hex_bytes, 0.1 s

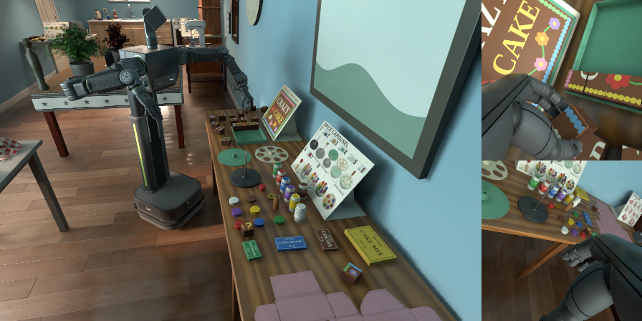R -414 517 1227, 0 100 0, 87 0 -50, 81, tips 13 -10 103, 18 89 104, 3 90 105, -11 90 102, -24 88 86. L 44 678 1777, -23 97 11, -88 -25 40, 31, tips 13 -17 105, 20 -61 105, 5 -61 106, -8 -35 48, -18 -35 43. Base. Camera 806, 1 53 85, 100 -2 0

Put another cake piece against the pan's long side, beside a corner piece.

8008008008008008000008008008008008008008008008008008008008008008008D57C57F580779F973CD68008008008008008008008008007F47F57F4800800800800800800
